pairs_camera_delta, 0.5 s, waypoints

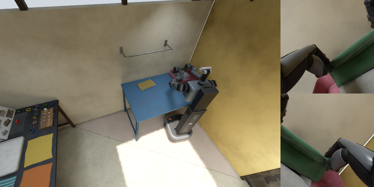R 830 -487 2260, -27 12 96, -30 -95 4, 3, tips 16 34 123, 24 53 126, 6 55 126, -13 49 122. L 634 -434 2208, -21 10 97, 23 97 -6, 4, tips 16 -35 124, 24 -55 126, 6 -57 127, -13 -48 121. Base. Camera 1469, 5 -66 -75

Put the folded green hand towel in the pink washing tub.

R: position x=+15 y=+55 z=-5 rotation rx=-3.4 ry=+1.1 rz=-1.3 grip=-3 thumb thumb_x=+7 thumb_y=+40 thumb_z=-21 index index_x=-2 index_y=-28 index_z=-15 middle middle_x=+0 middle_y=-15 middle_z=-8 ring ring_x=+0 ring_y=-1 ring_z=+0 | L: position x=+14 y=+55 z=-6 rotation rx=-3.6 ry=+0.6 rz=-0.8 grip=-4 thumb thumb_x=+7 thumb_y=-41 thumb_z=-22 index index_x=-2 index_y=+30 index_z=-15 middle middle_x=+0 middle_y=+17 middle_z=-9 ring ring_x=+0 ring_y=-1 ring_z=+0 | base forward=+0 left=+0 turn_left=+0.0
